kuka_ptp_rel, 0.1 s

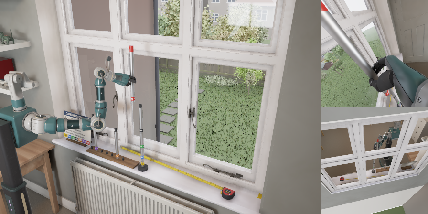R joints 78 45 -1 95 7 -107 82, 547 -510 697, 88 0 -47, 0 -100 0, 18, tips 15 32 124, 24 65 125, 6 65 125, -10 42 56, -22 42 51. Torso joints 811. Base. Camera -851 -1555 1233, 79 47 -39, 51 -86 -1

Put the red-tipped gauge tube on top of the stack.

PTP_REL {A1 0.37, A2 0.27, A3 0.22, A4 -2.48, A5 0.10, A6 2.15, A7 -0.79}
GRIP(3.6)
